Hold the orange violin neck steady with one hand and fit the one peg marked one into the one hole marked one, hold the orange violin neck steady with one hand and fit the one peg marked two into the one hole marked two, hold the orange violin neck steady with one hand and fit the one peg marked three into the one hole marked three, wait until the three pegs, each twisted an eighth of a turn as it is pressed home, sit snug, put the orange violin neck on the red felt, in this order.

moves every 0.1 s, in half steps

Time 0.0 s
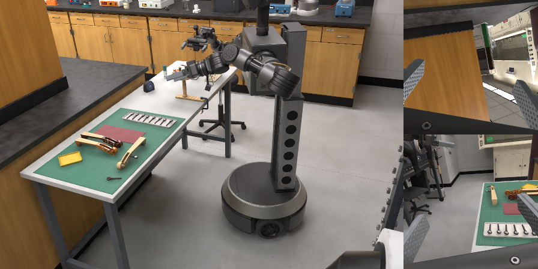C530 R481655763474507404404488525110e526692868 L461639616405530504483460410110e571630571

hold
R500496500 L500496500
R500486500e500486500 L500486500e500486500
R500472500e502472500 L500470500e500472500
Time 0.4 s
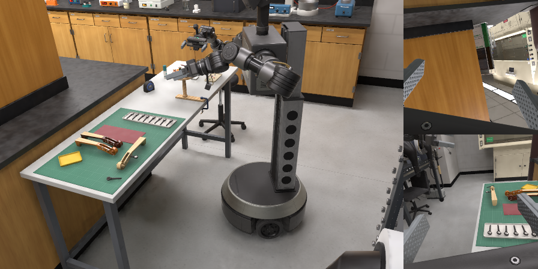C530 R480653763474507404404488525110e526690868 L460637616405530504483460410110e571628571

R502458500e500458500 L502458500e500458500
R502448500e496452500 L502448500e502448502
R500446500e494448500 L500446502e502442502
R500448500e496450500 L500448502e502446502
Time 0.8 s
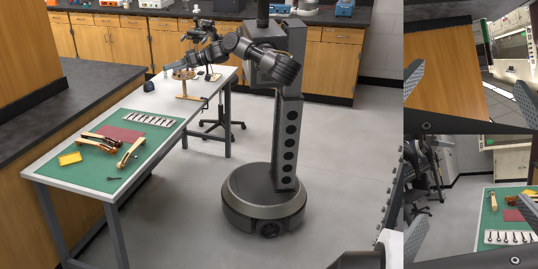C530 R481642763474507404404488525110e526681868 L461627616405530504483460410110e572618571

R500456500e500456500 L500456500e500456500
R500458500e502458500 L500458500e500460500
R500458500e502458500 L500460500e498460500
R500456500e500456500 L500456500e500456500
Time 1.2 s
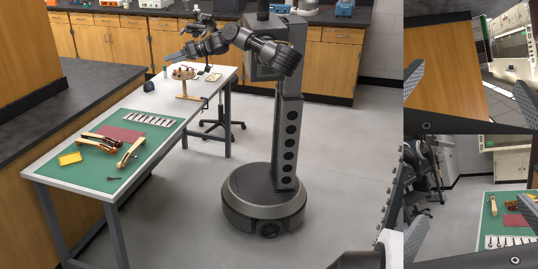C530 R481633763474507404404488525110e525671868 L461618616405530504483460410110e572609571

R500456500e500456500 L500456500e500456500
R500456500e500456500 L500454500e500456500
R500456500e502456500 L500456500e500458500
R500462500e504460500 L500462500e498464498
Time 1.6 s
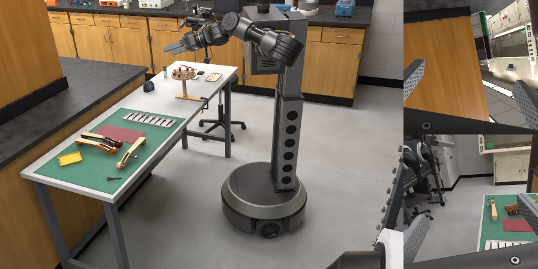C530 R481624763474507404404488525110e525662868 L461608616405530504483460410110e572599571

R500472500e508468500 L500472500e496474496
R500484500 L500484500
L500494500
hold
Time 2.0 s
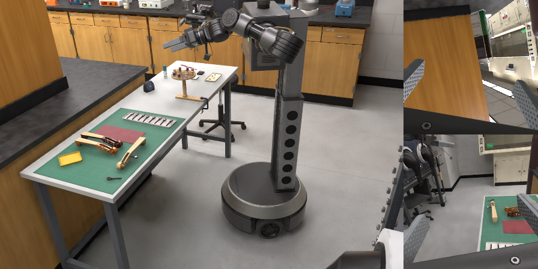C530 R481621763474507404404488525110e526658868 L461606616405530504483460410110e571596571

hold
hold
hold
B500500503
B500500510
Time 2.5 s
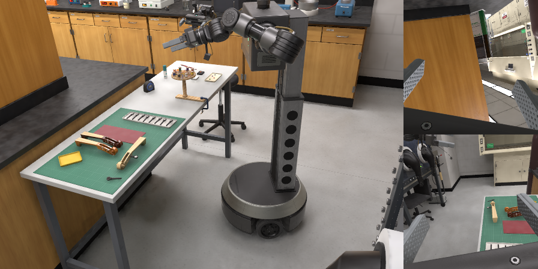C530 R480621763475507403404488524110e526658867 L461606616405530504484460410110e571596571

B500500521
L502500498 B500500532
B500500541
B500500549
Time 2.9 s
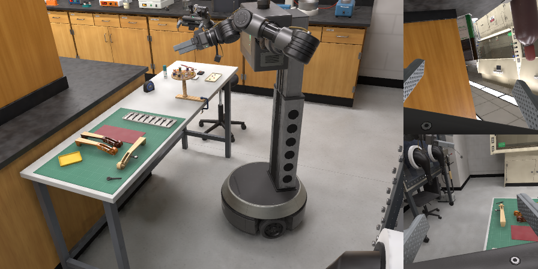C530 R478621752484507402402488515110e515658862 L473606604405530495493460409110e585596570

L502500498 B500500556
R500500498 B500500565
B500500570
L502500498 B500500576
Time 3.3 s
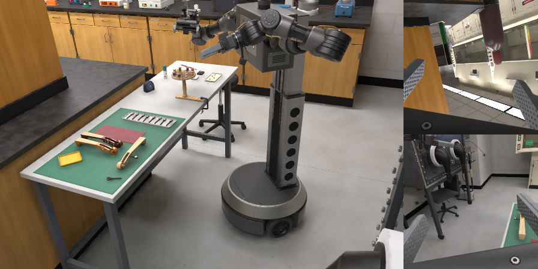C530 R475621731503507400401488496110e492658847 L499606584407530477510460409110e613597572

L504500498 B500500580
B500500583
B500500583
B500500584
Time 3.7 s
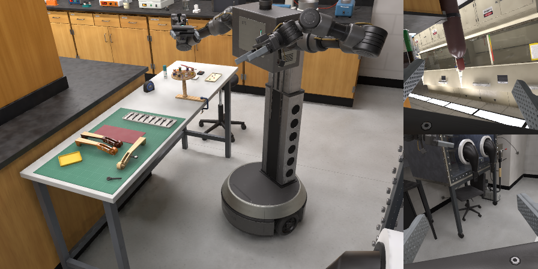C530 R478621704527507404405488472110e467658820 L536606567416530455531460414110e650598582

B500500583
B500500581
B500500579
B500500575
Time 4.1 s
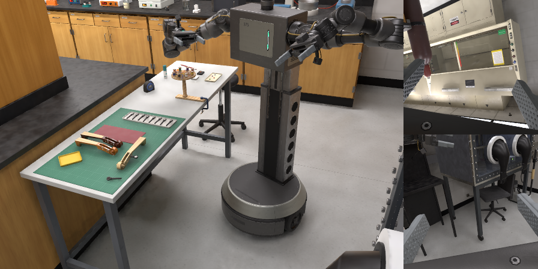C530 R487621679548507413414488451110e449658790 L575606560428530437551460424110e682598601

B500500568
B500500561
L498498502 B500500553
R498500502 B500500545
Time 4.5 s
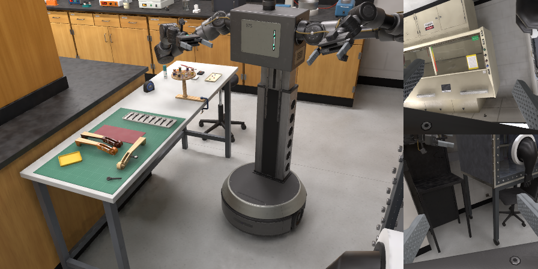C530 R497621663563507422423488437110e440658764 L605606560440530426563460433110e704598620

L496498500 B500500537
B500500527
R498500502 L498500500 B500500517
L496500500 B501500507
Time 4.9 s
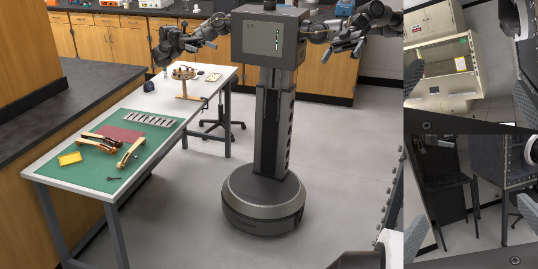C530 R502621657568507427428488432110e438658751 L616606562445530422567460438110e713597631

B506500501
B516500500
B527500500
R496502492 B539500500
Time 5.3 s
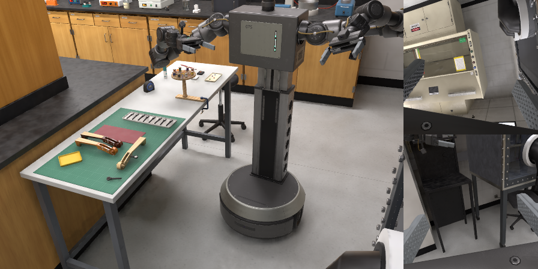C530 R498621651568507427428488432110e435658746 L612605556446529421568460438110e710596626

B549500500
B558500500
B563500500
B567500500
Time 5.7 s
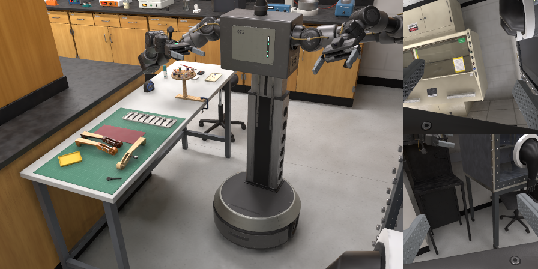C530 R485621629568507427428488432110e423658726 L599606534446530421567460438110e698596607

B568500500
B570500500
B566500500
B561500500
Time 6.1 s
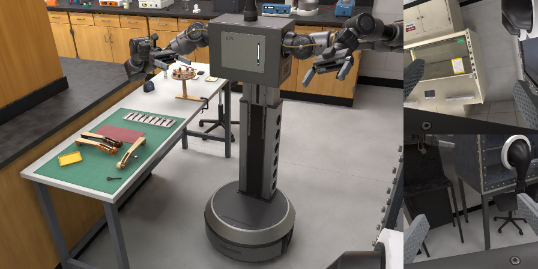C530 R471621605568507427428488432110e408658702 L585606509446530422567460438110e684596583

B556500500
B546500500
B536500500
B525500500
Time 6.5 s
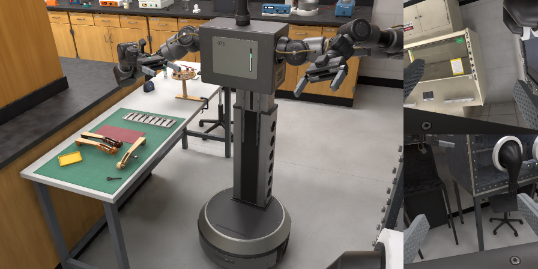C530 R461621589568507427428488432110e398658685 L575606494446530422567460438110e673596565

B513500500
B504500498
B500500492
B499500483
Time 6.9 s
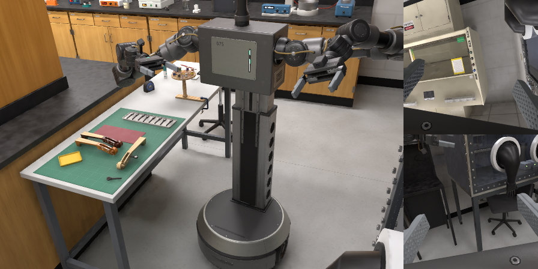C530 R460621589567507426427488433110e397658683 L573605493445529422567460437110e671596561

B500500474
R494502498 L494502496 B500500466
B500500458
B500500451
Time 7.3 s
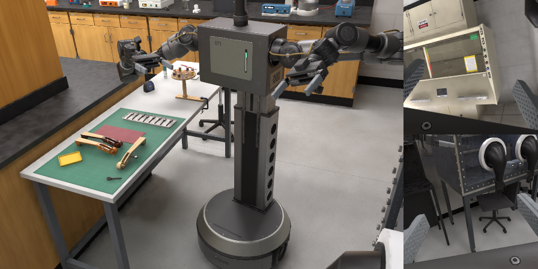C530 R452621598559507420420488441110e399658697 L554606490437530429560460430110e661595550

L500498504 B500500445
B500500438
B500500432
B500500427
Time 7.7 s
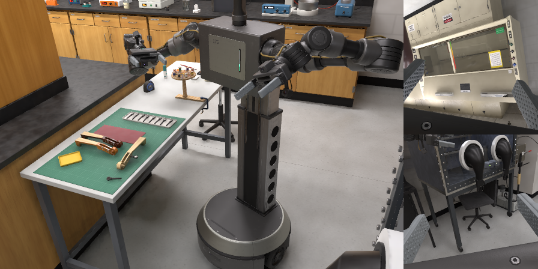C530 R443621617543507410411488456110e408658722 L523606492425530441546460421110e640595532

R498500502 L498500500 B500500422
R500500504 B500500418
B500500418
B500500415
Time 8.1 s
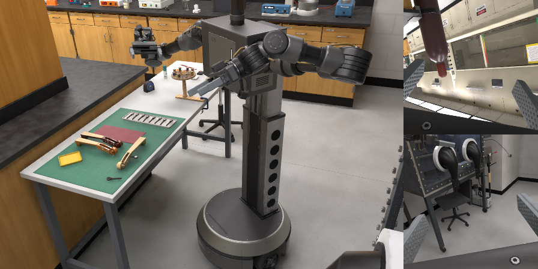C530 R435621643521507402403488478110e426658753 L484606502413530460526460412110e608594514

L500500500 B500500413
B500500412
B500500414
B500500416
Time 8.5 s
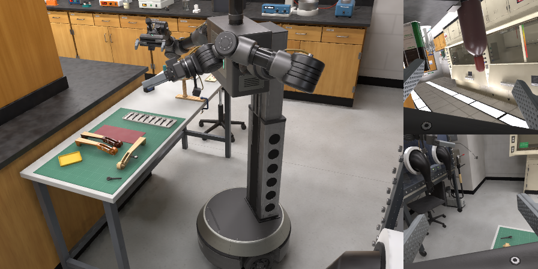C530 R434621671496507400401488503110e453658780 L446606523406530484503460409110e569594503

L502498502 B500500420
B500500422
B500500426
B500500431
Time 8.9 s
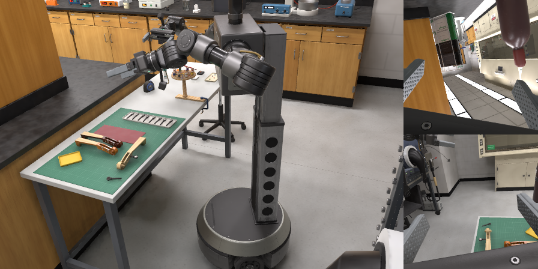C530 R440621695474507404404488525110e483658798 L419605548405530505483460410110e534594502

B500500435
L502500500 B500500442
B500500450
R500500498 L502500498 B500500457
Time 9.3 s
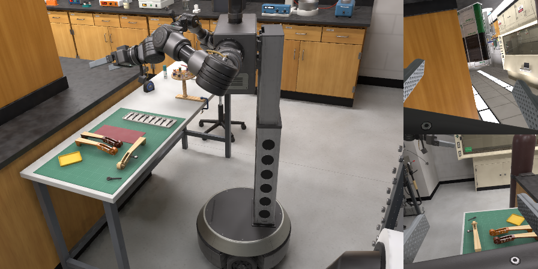C530 R447621712459507409409488540110e507658806 L402605570407530520469460414110e507594506

B500500465
B500500473
R500500498 L500500498 B500500481
L502500498 B500500490
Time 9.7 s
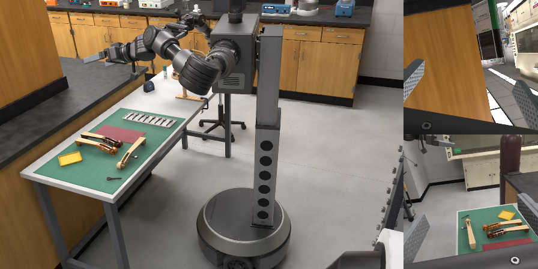C530 R451621719452507412412488547110e519658809 L396605581408530527463460416110e494595510

R500498496 L502500496
hold
R500500498
hold
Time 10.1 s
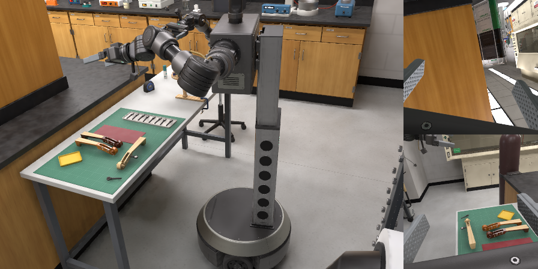C530 R451621719452507413413488547110e520658809 L396606580408530527462460417110e493596510

hold
hold
hold
hold
L500502500
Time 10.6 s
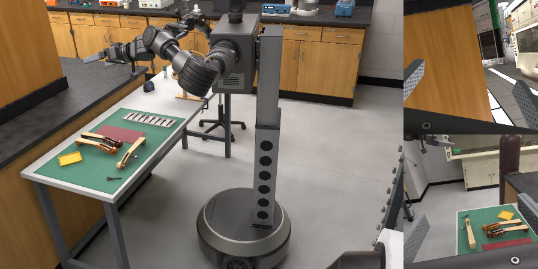C530 R451621719452507412413488547110e520658809 L396606580408530527462460416110e493596510

L498510502506502496500
L496528506513504491500e496532494
L495546512523506485500e490554493
L493564524531512478500e480570495
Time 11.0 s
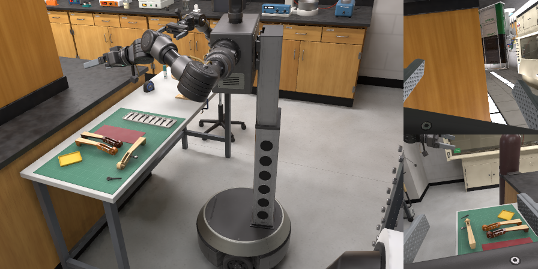C530 R451621719452507412413488547110e520658809 L396611582411532532458470414110e492602509

L493574547538518474500e466584502
L494576572542524471500e455592511
L498578598542530467500e439596522
L505564622540534470500e430590532
